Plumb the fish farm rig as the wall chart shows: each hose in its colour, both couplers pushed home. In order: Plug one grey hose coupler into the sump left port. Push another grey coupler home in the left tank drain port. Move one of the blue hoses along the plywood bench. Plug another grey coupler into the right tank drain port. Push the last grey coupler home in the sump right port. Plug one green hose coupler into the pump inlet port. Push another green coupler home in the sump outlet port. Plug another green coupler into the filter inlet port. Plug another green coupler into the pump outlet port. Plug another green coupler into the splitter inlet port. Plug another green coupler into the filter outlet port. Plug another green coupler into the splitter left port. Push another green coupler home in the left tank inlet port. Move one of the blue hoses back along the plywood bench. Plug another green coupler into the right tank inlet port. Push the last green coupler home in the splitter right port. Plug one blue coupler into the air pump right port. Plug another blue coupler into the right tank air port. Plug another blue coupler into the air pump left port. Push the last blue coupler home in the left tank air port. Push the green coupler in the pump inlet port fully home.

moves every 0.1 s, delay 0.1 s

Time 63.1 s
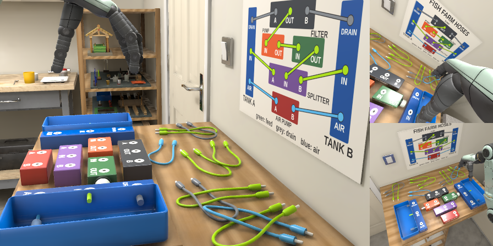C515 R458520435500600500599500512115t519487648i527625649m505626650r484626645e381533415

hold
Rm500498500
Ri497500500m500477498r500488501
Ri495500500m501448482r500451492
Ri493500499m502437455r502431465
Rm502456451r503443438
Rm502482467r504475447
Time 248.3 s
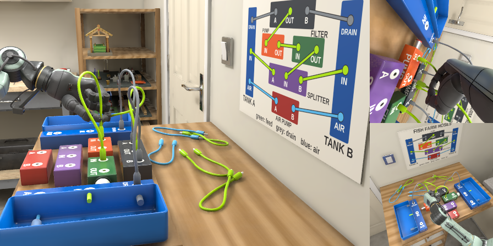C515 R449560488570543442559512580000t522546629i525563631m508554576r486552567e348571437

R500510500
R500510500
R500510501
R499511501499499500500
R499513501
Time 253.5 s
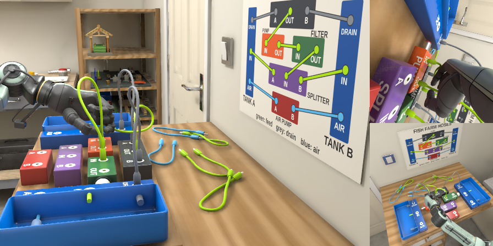C515 R450568488570541442559512580007t522538629i524576630m508552588r486549579e346571434

hold
Rm500500501
Ri500500501
R498503502i500499500
R498502501
Ri500498499
Ri500498500
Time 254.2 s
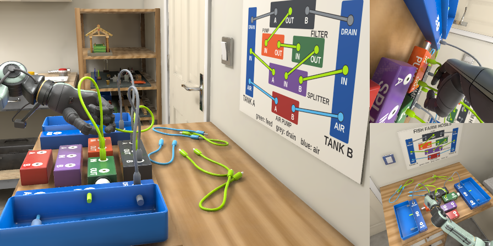C515 R450568488570541442559512580006t522538628i524575631m508552590r486549579e346571434

hold
R499502501i500499500
Ri500499500
hold
R498502501
hold
R496501503
R493501506
R489499510
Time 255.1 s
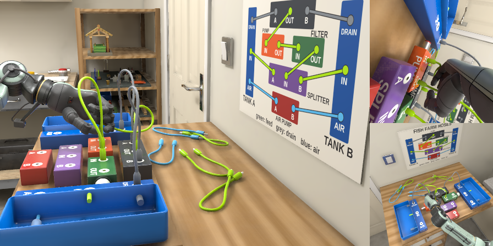C515 R449567488570541442559512580005t522539628i524574631m508552590r486549579e346571434

R485496513
R481488517501499503500
R478479520506500506500
R483466521511500509500i500500499
R494455519515502511500
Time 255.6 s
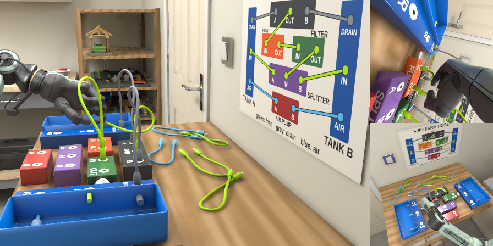C515 R441562495568547444559511580005t522538628i524574631m508552590r486549579e348571439

R508453515517503512500
R519455512517503512500i500500501
R529460508516504512500
R539465504515505512500
R547475500515506512500
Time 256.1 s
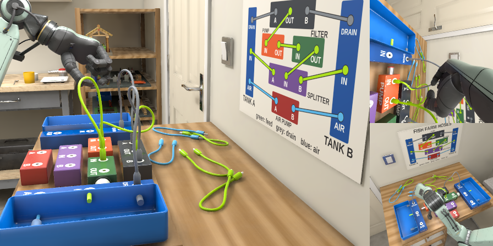C515 R448537504550577461563498578005t522538628i524574631m508552590r486549579e375559464

R551487497514506512500
R552500495514505512500
R550512495514504511500
R547523495514504511500
R543530495514505511500
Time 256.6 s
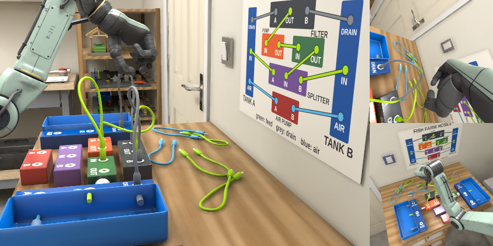C515 R475537503526594479571495570005t522538628i524574631m508552590r486549579e397549461

R540534496514505510500
R538538496513504509500
R535541498513505508500
R533542500513506508500
R532543501512506507500
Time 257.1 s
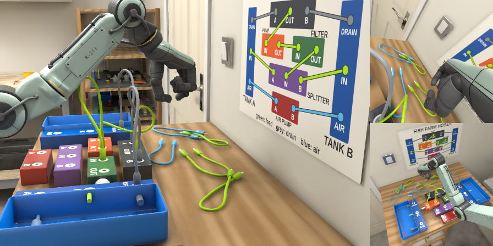C515 R496557502505600502579495561005t522538628i524574631m508552590r486549579e405546452

R531544503511506507500
R528544504510506507500
R525541506509507506500
R520535506507506504500
R513526505505504502500
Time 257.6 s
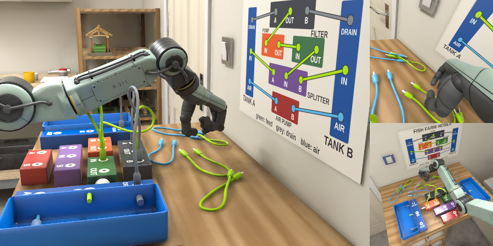C515 R511579505490597520586498551005t522538628i524574631m508552590r486549579e413539449

R507516503503503501500
R502508502
hold
hold
hold
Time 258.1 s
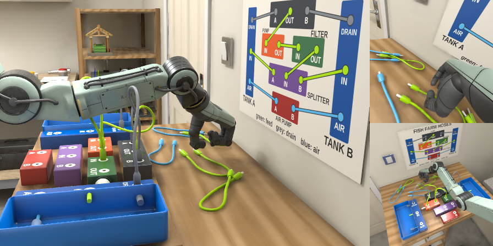C515 R514584506489596524588498548005t522538628i524574631m508552590r486549579e414538449

hold
R496506505500501500500
R493512509500502500500
R494515507501502500500
R497515504501502500500
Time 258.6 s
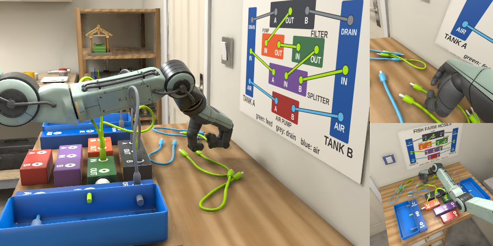C515 R512588508490596525588497547005t522538628i524574631m508552590r486549579e411540450

R499514501
R500511500
R500505499
hold
hold
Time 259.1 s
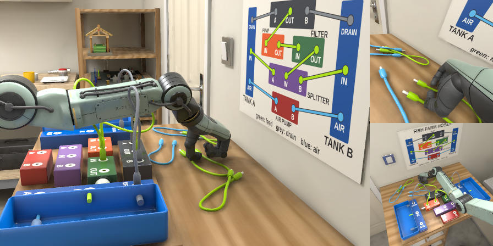C515 R512593509490596526589497545005t522538628i524574631m508552590r486549579e411541450

R500501500
hold
hold
hold
Rt499501501i500498500
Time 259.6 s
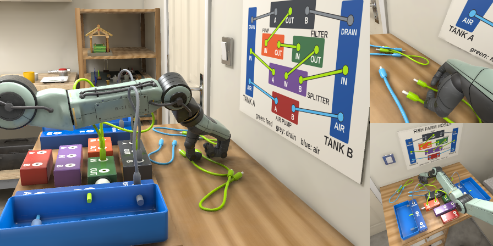C515 R512593509490596525589497545005t523539628i524574631m508552590r486549579e411541450

Rt500504500i501494499
Rt500505500i501494500
Ri501495500
Rt499503500i500495500
Rt499503500i500495500
Rt500504500i501495500
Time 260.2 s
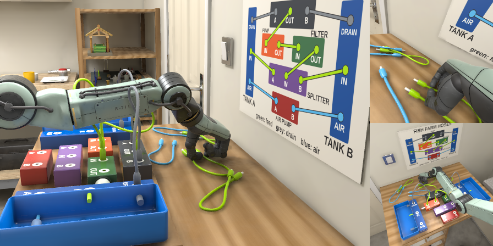C515 R512593509490596525589497545000t522543629i525566631m508552590r486549579e411541450

Rt500505500i501495499
Rt500505499i501495498
Rt501506497i501494497m500500499
Rt502515491i503485490m500500497r500500497
Rt503523485i504478484m500500496
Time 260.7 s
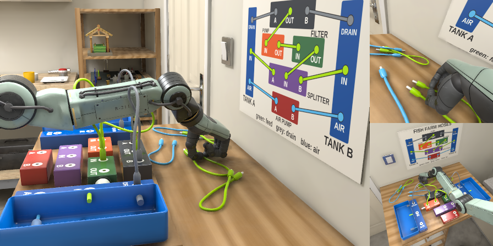C515 R512593509490596525589497545000t523545630i526563632m508552589r486549579e411541450

Rt503524484i505478483m500500496r500500496
Rt504525484m500500496r500500497
Rt503521487i504480486m500500496r500500497
Rt502517490i503484489m500500496r500500497
Rt502518489m500500496r500501497
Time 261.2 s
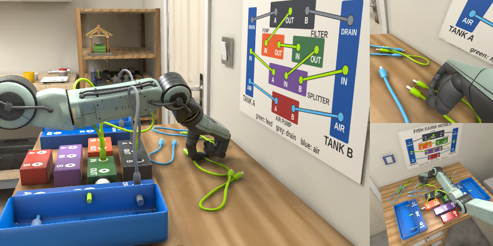C515 R512593509490596525589497545000t523545630i525563631m508552582r486549574e411541450

R500499500t503521487i504480486m500500496r500501497
R500491500t503524485i504478484m500500497r500501497
R500482500t503520488i504481487m500501497r500501497
R500475500500500499500t502517490i503484489r500501497
R499472500499499498500t502518489m500501498r500501498
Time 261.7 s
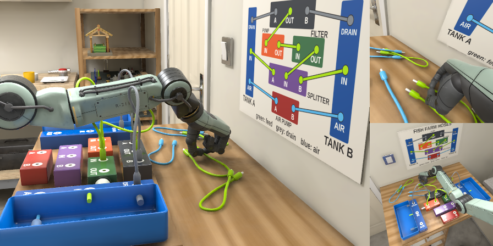C515 R512588509490596526589497545000t522545630i525563632m508553577r486551569e411541450

R500471498496497495500i504483488r500501499
R501471495494495492500t503521487i504481486
R501471492493494490500t503523485i505479484
R501470491493494489500t504525483i506477482
R501470490493494488500t504526482i506476481
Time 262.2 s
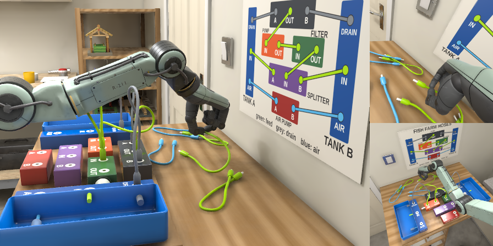C515 R513572506503599516584489553000t522545630i525563632m508554575r486552567e409542450

R501471490492495488500
R500473491492496488500
R500474493492496488500
R500475495491496489500
R500476497491497489500t504526483
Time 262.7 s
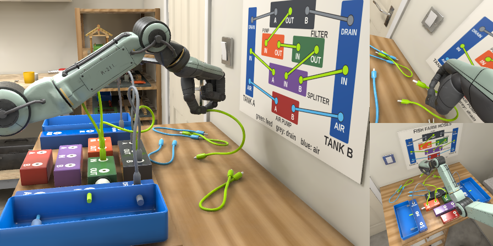C515 R514556500526597503575478562000t522545630i525563632m508554575r486552567e407544451

R501477499491498488500
R501479500490498489500
R501480502490499489500
R502481503490499489500
R502485504491499491500
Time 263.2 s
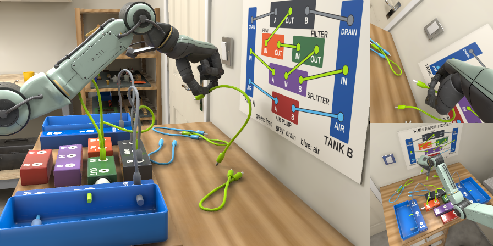C515 R515543499546588487568475569000t522546630i525563632m508554575r486552567e404545455

R502487504492500493500
R501490503494500494500
R501493502496500496500
R501497500498500498500
hold
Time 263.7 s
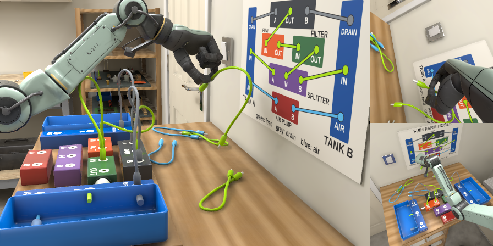C515 R517537500556580477564476573000t522546630i525563632m508554575r486552567e404544458

hold
hold
hold
hold
hold
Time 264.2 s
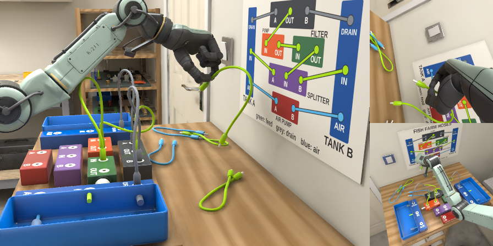C515 R517537500556580477564476573000t522546630i525563632m508554575r486552567e404545458

hold
R494497498497500498500
R487495496494500497500
R480492494492500496500
R476490491490500495500
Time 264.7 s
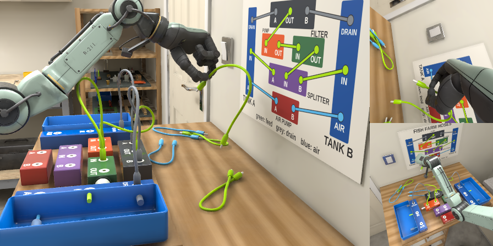C515 R513536499558576473563478574000t522546630i525563632m508554575r486552567e400547458

R472488489488501494500
R469488489487501493500
R468487488486501493500
R467486488486501493500
R466486488485501493500
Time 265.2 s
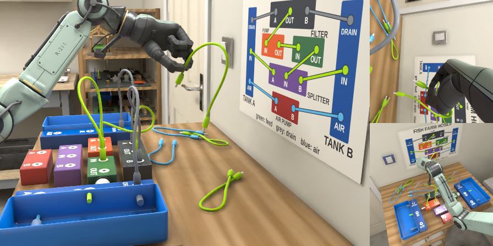C515 R497528492568560457561487578000t523546630i525563632m508554575r486552567e389555458

R466486488485501493500
R466487488486501494500
R466487488486501494500
R469488490487502494500
R473490492489502495500
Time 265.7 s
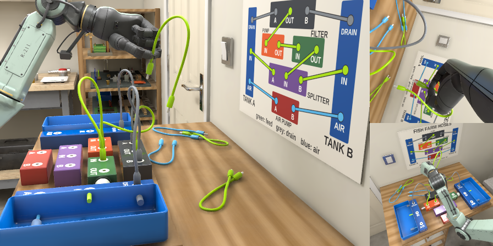C515 R478519485574537444561500579000t523546630i525563632m508554575r486552567e376561458

R479493494492501497500
R486495495494501498500
R493497497
R498499499
hold
